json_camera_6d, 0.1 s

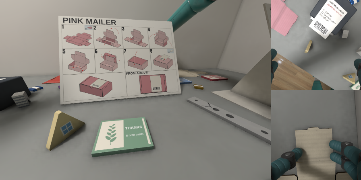R 170 -139 650, -1 90 43, -1 -43 90, 46, tips 0 -32 145, 12 30 147, -12 32 146. L -418 -119 97, 0 91 42, 71 -29 64, 126, tips 0 75 145, 12 -74 147, -12 -74 147. Base. Head -45 25. Camera 966, 0 -91 -42
{"right": {"position": [0.170, -0.139, 0.650], "rotation": [-1.000, -0.009, -0.014, -0.009, -0.434, 0.901], "gripper": 0.046, "thumb": [0.000, -0.032, 0.145], "index": [0.012, 0.030, 0.147], "middle": [-0.012, 0.032, 0.146]}, "left": {"position": [-0.418, -0.119, 0.097], "rotation": [-0.706, -0.297, 0.643, 0.708, -0.295, 0.642], "gripper": 0.126, "thumb": [0.000, 0.075, 0.145], "index": [0.012, -0.074, 0.147], "middle": [-0.012, -0.074, 0.147]}, "base": [0.000, 0.000, 0.000], "head": [-0.785, 0.437]}

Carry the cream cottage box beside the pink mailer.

{"right": {"position": [0.171, -0.144, 0.646], "rotation": [-1.000, -0.004, -0.013, -0.010, -0.431, 0.902], "gripper": 0.031, "thumb": [0.000, -0.019, 0.142], "index": [0.012, 0.018, 0.144], "middle": [-0.012, 0.020, 0.144]}, "left": {"position": [-0.417, -0.119, 0.098], "rotation": [-0.706, -0.297, 0.643, 0.708, -0.294, 0.642], "gripper": 0.126, "thumb": [0.000, 0.075, 0.145], "index": [0.012, -0.074, 0.147], "middle": [-0.012, -0.074, 0.147]}, "base": [0.000, 0.000, 0.000], "head": [-0.784, 0.437]}
